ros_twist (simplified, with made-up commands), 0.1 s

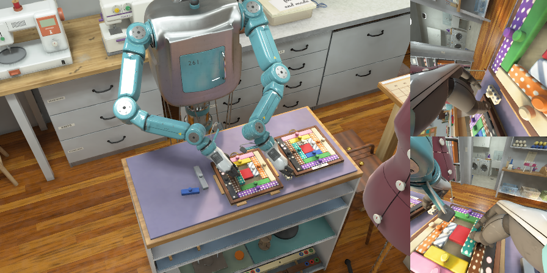R 554 -23 63, 0 57 -82, 100 0 0, 2, tips 17 36 124, 15 62 125, 7 44 65. L 610 166 53, -6 56 -82, -99 -10 0, 23, tips 16 -21 124, 15 -73 125, 6 -44 74. Base. Camera 1480 -440 1293, -67 21 -71, 34 94 -3

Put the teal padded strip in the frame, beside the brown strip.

right_twist: {linear: {x: -0.010, y: 0.000, z: -0.006}, angular: {x: 0.00, y: -0.04, z: 0.00}}
right_gripper: {position: 0.000}
right_thumb: {thumb_x: 0.000, thumb_y: 0.000, thumb_z: 0.000}
right_index: {index_x: 0.000, index_y: 0.000, index_z: 0.000}
right_middle: {middle_x: 0.000, middle_y: 0.000, middle_z: 0.000}
left_twist: {linear: {x: 0.000, y: 0.000, z: -0.026}, angular: {x: 0.00, y: 0.00, z: 0.00}}
left_gripper: {position: 0.023}
left_thumb: {thumb_x: -0.001, thumb_y: -0.013, thumb_z: 0.001}
left_index: {index_x: 0.000, index_y: 0.010, index_z: 0.000}
left_middle: {middle_x: 0.000, middle_y: 0.000, middle_z: 0.000}
cmd_vel: {linear: {x: 0.000, y: 0.000}, angular: {z: 0.00}}
